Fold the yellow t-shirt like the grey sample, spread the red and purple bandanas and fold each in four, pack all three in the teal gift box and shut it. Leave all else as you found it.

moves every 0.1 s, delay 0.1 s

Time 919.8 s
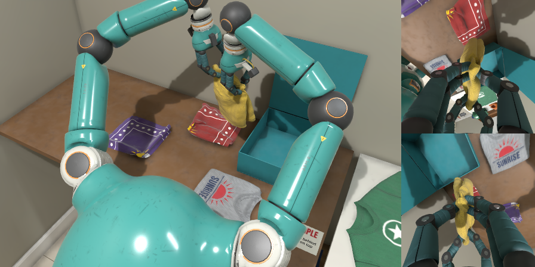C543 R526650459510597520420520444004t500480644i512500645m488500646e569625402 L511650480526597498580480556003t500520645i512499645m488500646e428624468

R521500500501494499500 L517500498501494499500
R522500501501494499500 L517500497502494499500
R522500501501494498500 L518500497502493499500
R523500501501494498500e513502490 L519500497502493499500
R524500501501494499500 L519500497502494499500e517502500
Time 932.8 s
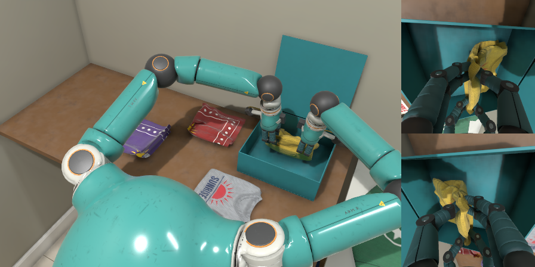C543 R581703451503596526453525415003t500480644i512500645m488500646e608658368 L558703463521596516547476585003t500520645i512499645m488500646e472639463

R495510491496499502500 L495511491496500502500
R496510492496499503500 L495510493496500502500
R496510493496500503500 L496510493496500502500
R497510494496500502500 L496510493496500502500
R497510494496500502500 L497509494497500502500
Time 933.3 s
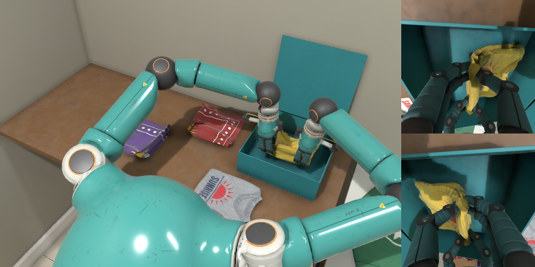C543 R579709446498598519452516414003t500480644i512500645m488500646e609659367 L555709459517598509548484586003t500520645i512499645m488500646e472642465

R497509495497500502500 L497508496497500502500
R498507496497500501500 L497508496497500502500
R499504498
hold
hold
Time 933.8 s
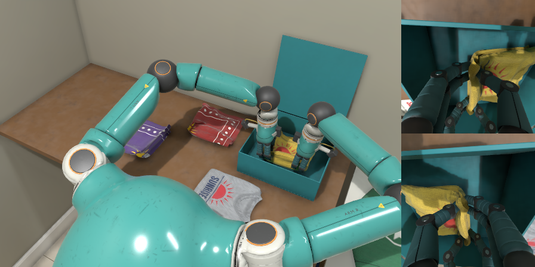C543 R577713443496599514452510413003t500480644i512500645m488500646e609661367 L554713456514599504548490587003t500520645i512499645m488500647e472644465

L500500500
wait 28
R499501499499500501500 L500501499498499501500
R499503497497500503500 L499503498497499502500
R499504497495500503500 L499504497495499502500
R499504497494500503500 L499503496494500502500
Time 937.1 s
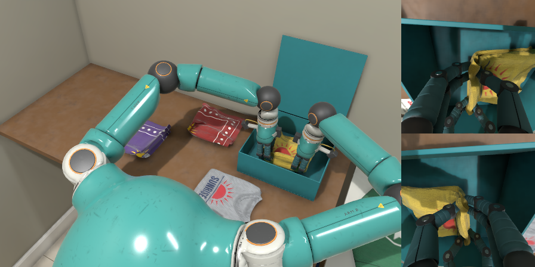C543 R577714443493599511452506413003t500480644i512500645m488500646e609661367 L554714455512599501548494588003t500520645i512499645m488500647e473645465

R498504496494500503500 L498504496494500503500
R498504496494499503500 L498504496495500504500
R499503497495499503500 L499503497495500503500
R499502497496500503500e499498502 L499502498496500502500
R499502498 L499502499497500501500
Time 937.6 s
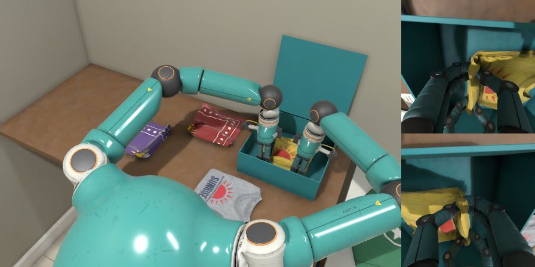C543 R576716441488599501452495412003t500480644i512500645m488501646e608663370 L553716453507599490547505588003t500520645i512499645m488500647e474649466

R500500500499500500500 L500501499
hold
hold
hold
R500500500499500500500 L500499500500500501500
R501501500498500501500t500514495i500493496m500490494 L500499501499500502500t500483493i500508495m500510493
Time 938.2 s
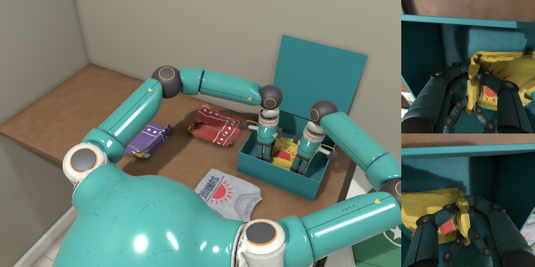C543 R576716440487599499452493412003t500480644i512500645m488501646e608662371 L553716453506599489548507588003t500519645i512499645m488500647e475650466

R501501500498500501500t500504499i500509500m500507499 Lt500495498i500492500m500492499
R500500500498500501500t500493501i500523501m500521500 L500501500498500501500t500507500i500477501m500477500
R500499500498500501500t500490502i500524501m500523500 L500500500498500501500t500511501i500475501m500474500
R500499500498500501500t500488502i500522501m500523500 L500500500498500501500t500512502i500479501m500478500
R500500500498500501500t500495501i500511500m500512500 L500500500498500501500t500506501i500490500m500489500
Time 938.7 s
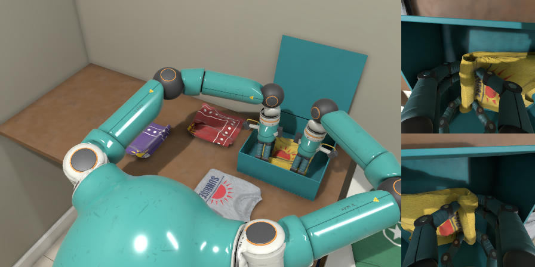C543 R576716440485599495452489413030t500474645i512521646m488520647e607662372 L553716453504599486547511587031t500526645i512477647m488478647e476651465

R500500501498500501500i500504500m500505500 L500500500498500501500t500502500i500497500m500497500
R500499500498500501500 L500499500498500501500
R500499500498500501500 L500499500498500502500i500501500
R499499499497500502500 L500499500497500502500
R499499499497500502500 L499498499497500501500
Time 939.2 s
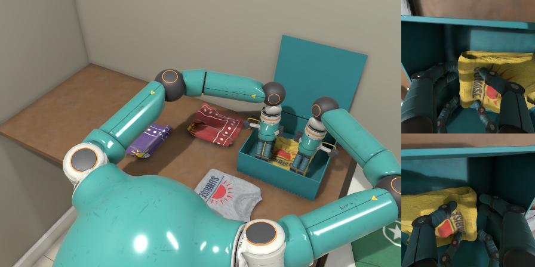C543 R576716440483598491453484413041t500471646i512528646m488529646e607663374 L552716453501598482547516587041t500530645i512472647m488472646e477652465

R499498499497500501500 L499498498497500501500
R499497498498500501500 L499497498498500502500
R499497498499500501500 L499497498499500501500
R500496498 L499496498499500500500
R500494499 L499494499
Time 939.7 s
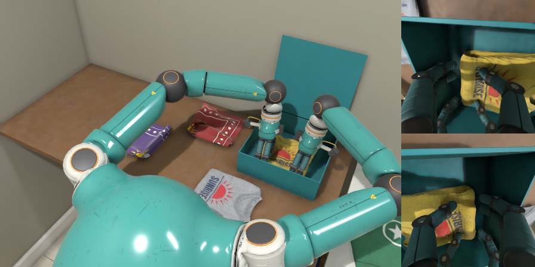C543 R575715439481597487453480414041t500471646i512528646m488529646e606663375 L552714452499597478547520586041t500530645i512472647m488472646e477653465

R500492499 L500492499500500500500
R500491499 L500490499501500500500
R499489499501500499500 L499489499502500499500
R499487499502500499500 L499488499
R499486499502500499500 L499487499501500499500
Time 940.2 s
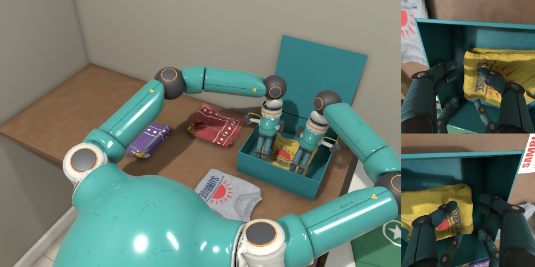C543 R575709439482598488453481414041t500471646i512528646m488529646e606661375 L552709451500598479547518586041t500530645i512472647m488472646e477650464

R499486499502500499500 L500486499502500499500
R499486498502500499500 L500485499503500499500
R499484498503500498500 L499483498503500498500
R499482498504500498500 L499482498504500498500
R499481498505500497500e500489492 L499481498505500498500
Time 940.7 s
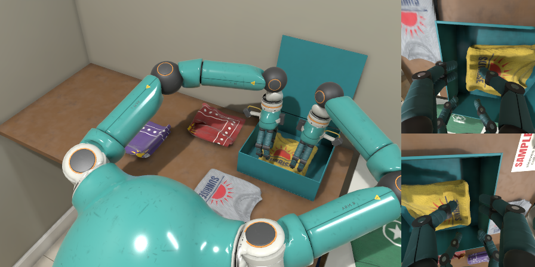C543 R575701438485599493452487413041t500471646i512528646m488529646e606658373 L551701451503599484547513587041t500530645i512472647m488472646e475645464

R499482498505500497500e499488494 L499482498505500497500
R500488499 L499488499503500498500
hold
hold
hold
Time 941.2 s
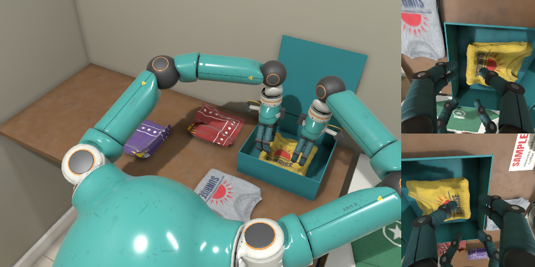C543 R575695437487599499452493413041t500471646i512528646m488529646e606654370 L551695450506599489547507588041t500530645i512472647m488472646e473639463

R494497503501500500500t500496500i500504500m500504500 L494498503t500504500i500495500m500496500
R488494507501500499500t500492500i500508500m500507500 L488495507501500499500t500507500i500492500m500492500e487493506
R485493510i500507500m500507500 L484493511e482490507
R484493512501500499500 L483493512t500504500e483494508
R482493514 L482494514501501500500e481496509
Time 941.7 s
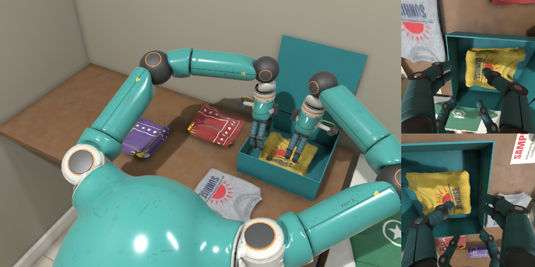C543 R569692441488599500452494412054t500464646i512535646m488535646e605653374 L546692454507599490547505588053t500536645i512466647m488465646e468637465

R479494516501500500500 L480494516
R477496517501500500500 L477495518501500499500i500499500
R474497519501500499500 L474497519
R470499522501500499500 L470499522501500500500
R466501525502500499500e480496530 L466501525502500500500
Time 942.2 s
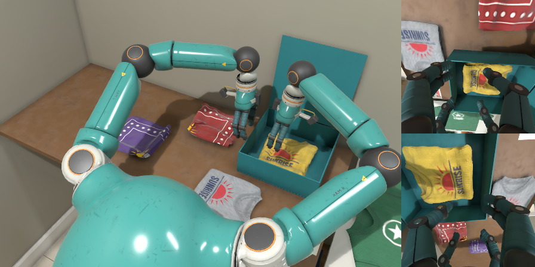C543 R557690450490599502452496412056t500463646i512536646m488536646e599651386 L533690463508599492548503588055t500537645i512464646m488464646e455635470

R462503528502500499500e476496532 L462503528
R459503530501500499500e471498535 L460504530501500500500
R459505530501500499500e468499535 L460505531502500500500
R461506529501500499500e467498531 L462506529
R467507525501500499500 L467506525
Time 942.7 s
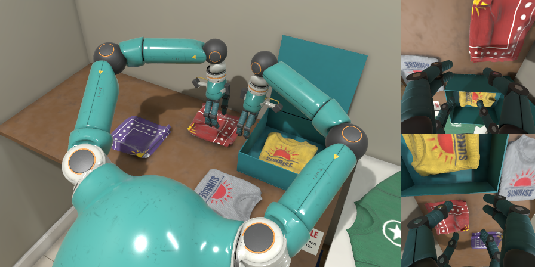C543 R535692466491600503452499412056t500463646i512536646m488536646e585650404 L512692479508600495548500588055t500537645i512464646m488464646e434637476

R473507521 L473508522
R479510517 L479510518501500501500
R483514515 L483513515
R485517513 L486516513
R487518511 L487518511
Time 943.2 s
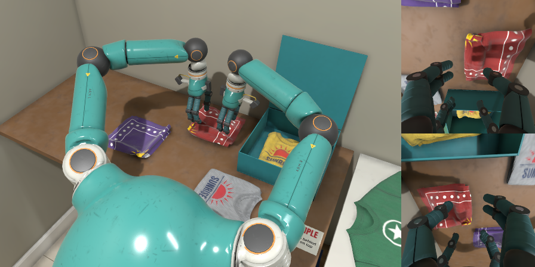C543 R522698477492600504452500412056t500463646i512536646m488536646e571652415 L499698490508600496548500588055t500537645i512464646m488464646e421641478

R490519510 L489519509e491505501
R492519508 L492519508
R494518506 L495518506
R496516504 L496517504
R498509502 L498510502
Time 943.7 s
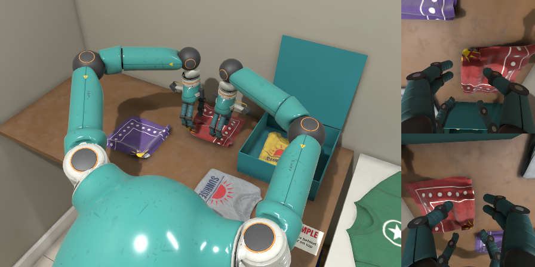C543 R518708481492600504452500412056t500463646i512536646m488536646e566657419 L494708494507600496548500588055t500537645i512464646m488464646e417645478

hold
R500500500
hold
R500501500t500503500i500497500m500497500 Lt500497500i500503500m500503500
R500504500t500506499i500496500m500496500 L500503500t500494500i500504500m500504500
R500507500500500499500t500503500i500498500m500498500 L501506500t500498500i500502500m500502500
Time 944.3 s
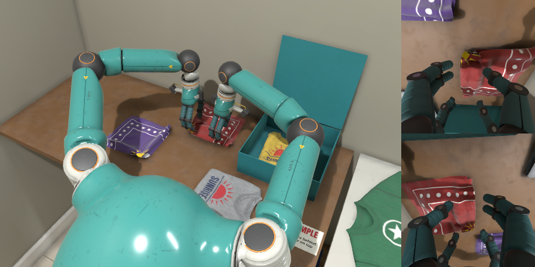C543 R517710481492600504452500412054t500464646i512534646m488535646e565659419 L494709494507600496548500588053t500535645i512465647m488465646e417646479

R500509500t500507498i500495499m500495499 L501509500t500493499i500506499m500505499
R500510500t500499500i500500501m500499500 L501510499t500501500i500501500m500501500
R501511500i500501500m500501500e501501500 L500511499i500499500m500499500
R501511499e501503501 L500512499
R500511499500500499500i500501500e501504500 L501512499e502503501
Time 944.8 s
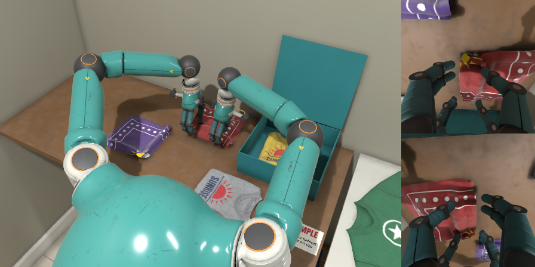C543 R518715481493600504452500412049t500467645i512532647m488532646e566661420 L494715494507600496548500588048t500533645i512468646m488468646e417648479

R500511499 L500511499500499501500
R500508500 L501507499
R501510499499500500500 L500509499
hold
R500501500 L500501500
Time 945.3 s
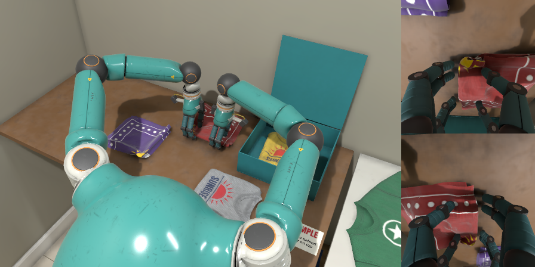C543 R518720481494600503452500412050t500466645i512533647m488533646e566663420 L494720494507600496547500588049t500533645i512467646m488467646e418649480

L500500500t500501500
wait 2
R500501500 L500502500
R500503500 L500503500
R500504500 L500503500
R500503500 L500503500
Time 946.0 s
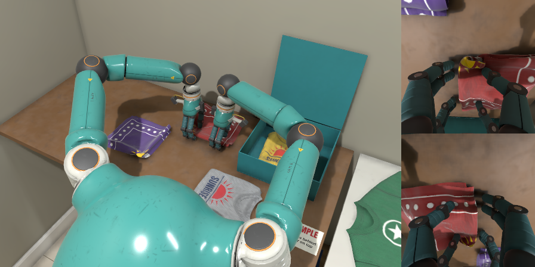C543 R518721481494600503452500412050t500466645i512533647m488533646e566664420 L494721494507600496547500588050t500534645i512467646m488467646e418650480

R500503500 L500504500
R500503500
R500503500 Lt500501501
hold
Rt500499501
L500504500
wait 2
R500504500500500500500
